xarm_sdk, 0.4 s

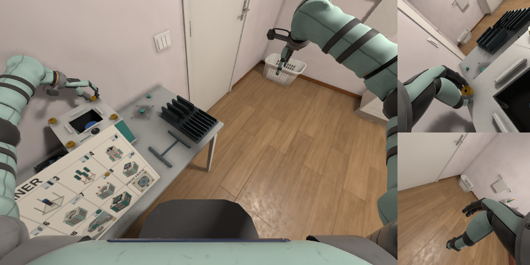R 621 -321 325, -3 0 -100, 84 -54 -3, 69, tips 12 -2 104, 18 80 105, 3 80 105. L 597 490 190, 0 -1 -100, -80 60 -1, 17, tips 11 -25 104, 17 -56 105, 3 -53 104. Base. Head 0 52. Camera 104 1 622, 57 0 -82, 0 -100 0
right.set_servo_cartesian([621.0, -321.3, 324.8, -178.3, 1.0, 57.2])
right.set_gripper_position(723)
right.move_thumb(12.1, -1.5, 104.0)
right.move_index(17.9, 79.7, 105.3)
right.move_middle(3.3, 79.6, 105.3)
left.set_servo_cartesian([596.6, 490.4, 189.6, -179.6, -0.3, -127.1])
left.set_gripper_position(180)
left.move_thumb(10.9, -24.9, 103.6)
left.move_index(17.4, -55.9, 105.3)
left.move_middle(3.1, -53.4, 104.5)
base.move(0.0, 0.0, 0.0)
head.move(0.0, 51.5)

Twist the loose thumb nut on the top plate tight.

right.set_servo_cartesian([620.0, -321.1, 325.4, -178.3, 0.9, 57.2])
right.set_gripper_position(724)
right.move_thumb(12.2, -2.0, 104.2)
right.move_index(18.0, 80.4, 105.3)
right.move_middle(3.3, 80.2, 105.3)
left.set_servo_cartesian([595.0, 489.8, 189.7, -180.1, -0.1, -127.2])
left.set_gripper_position(219)
left.move_thumb(9.7, -23.0, 103.7)
left.move_index(17.6, -58.2, 105.4)
left.move_middle(2.8, -56.0, 104.7)
base.move(0.1, 0.0, 0.0)
head.move(-0.1, 51.4)
